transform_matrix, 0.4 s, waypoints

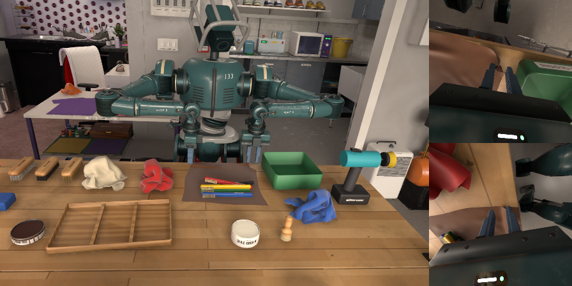R 311 -86 40, 1 -1 -100, -100 1 -1, 24. L 300 166 43, -1 0 -100, 0 100 0, 24. Base. Camera 1350 -55 604, -90 5 -43, 3 100 6
right matrix: -0.008 -1.000 0.009 0.311 -1.000 0.008 -0.006 -0.086 0.005 -0.010 -1.000 0.040; gripper: 0.024
left matrix: -1.000 0.003 -0.007 0.300 0.003 1.000 -0.003 0.166 0.007 -0.003 -1.000 0.043; gripper: 0.024
base: 0.000 0.000 0.000

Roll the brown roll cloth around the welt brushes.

right matrix: -0.010 -1.000 0.003 0.323 -1.000 0.010 -0.010 -0.085 0.010 -0.003 -1.000 0.067; gripper: 0.030
left matrix: -1.000 0.005 -0.009 0.319 0.004 1.000 0.005 0.170 0.009 0.005 -1.000 0.055; gripper: 0.016
